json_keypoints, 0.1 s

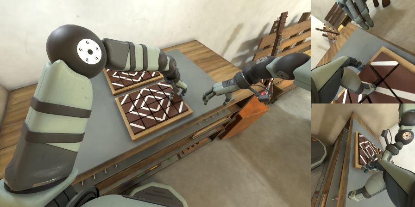R 503 -178 100, -1 0 -100, -1 100 0, 66, tips 12 0 105, 20 78 105, 5 78 105, -8 33 56. L 545 -17 52, -15 15 -98, -60 77 21, 45, tips 13 -9 105, 20 -66 105, 5 -67 105, -9 -36 47. Base. Camera 128 12 522, 61 11 -79, 17 -99 0
{"right": {"points": [503.6, -177.1, 220.1, 503.3, -220.3, 100.3, 502.6, -134.8, 100.0], "thumb": [12.3, 0.0, 104.6], "index": [20.1, 78.0, 105.3], "middle": [5.1, 78.3, 105.5], "ring": [-8.3, 33.4, 55.6]}, "left": {"points": [563.2, -34.2, 169.6, 525.5, 8.4, 59.0, 564.4, -42.0, 45.5], "thumb": [12.6, -8.8, 104.7], "index": [19.8, -66.3, 105.2], "middle": [5.4, -66.5, 104.9], "ring": [-8.5, -35.8, 47.1]}, "base": [0.0, 0.0, 0.000]}

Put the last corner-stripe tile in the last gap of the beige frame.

{"right": {"points": [504.1, -177.3, 219.7, 503.8, -220.6, 99.9, 503.0, -134.9, 99.6], "thumb": [12.4, 0.9, 104.6], "index": [20.0, 77.3, 105.2], "middle": [5.0, 78.4, 105.3], "ring": [-8.3, 33.4, 55.3]}, "left": {"points": [560.5, -37.1, 168.0, 529.8, 2.2, 56.0, 560.2, -36.7, 45.4], "thumb": [13.3, -27.5, 102.4], "index": [18.9, -57.7, 104.2], "middle": [5.4, -59.1, 103.1], "ring": [-8.5, -35.8, 47.0]}, "base": [0.0, -0.1, 0.000]}
